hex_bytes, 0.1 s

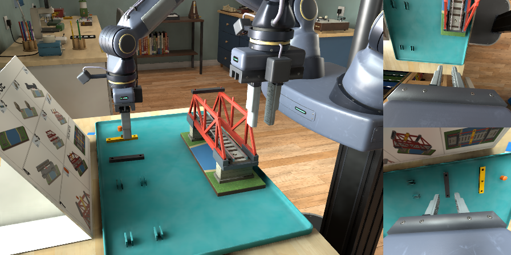R -164 353 742, 1 100 0, -23 0 97, 38. L 124 219 515, 0 100 -1, 96 1 29, 22. Base. Camera 444, 0 42 91, 100 -1 0

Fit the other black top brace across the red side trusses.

80B7FC8878077FA80AA83800800800800800800CBF800800800
